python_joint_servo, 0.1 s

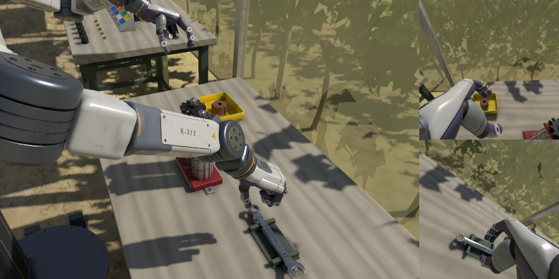R joints 89 67 -122 87 56 -29 55, 581 -460 122, -1 0 -100, 99 -15 -1, 33, tips 15 22 124, 24 69 125, 7 71 125, -10 40 66, -21 39 59. L joints 53 35 -57 115 32 -74 93, 575 40 292, 15 -55 -82, -96 -26 0, 69, tips 15 -5 124, 24 -89 126, 6 -89 125, -10 -40 66, -21 -39 59. Torso joints 764. Base. Camera 274 -877 677, 32 73 -61, 92 -40 1
right.servo_j([1.549, 1.171, -2.122, 1.520, 0.977, -0.507, 0.966])
right.gripper.move(0.033)
right.move_thumb(0.015, 0.022, 0.124)
right.move_index(0.024, 0.069, 0.125)
right.move_middle(0.007, 0.071, 0.125)
right.move_ring(-0.010, 0.040, 0.066)
right.move_little(-0.021, 0.039, 0.059)
left.servo_j([0.929, 0.604, -0.994, 2.010, 0.555, -1.296, 1.626])
left.gripper.move(0.069)
left.move_thumb(0.015, -0.005, 0.124)
left.move_index(0.024, -0.089, 0.126)
left.move_middle(0.006, -0.089, 0.125)
left.move_ring(-0.010, -0.040, 0.066)
left.move_little(-0.021, -0.039, 0.059)
torso.move(0.764)
base.move(0.000, 0.000, 0.000)

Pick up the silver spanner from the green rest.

right.servo_j([1.467, 1.098, -2.134, 1.296, 1.301, -0.323, 0.574])
right.gripper.move(0.027)
right.move_thumb(0.015, 0.027, 0.123)
right.move_index(0.024, 0.067, 0.124)
right.move_middle(0.006, 0.068, 0.124)
right.move_ring(-0.011, 0.040, 0.066)
right.move_little(-0.020, 0.039, 0.060)
left.servo_j([0.929, 0.605, -0.993, 2.013, 0.556, -1.298, 1.627])
left.gripper.move(0.068)
left.move_index(0.024, -0.089, 0.125)
left.move_little(-0.021, -0.039, 0.058)
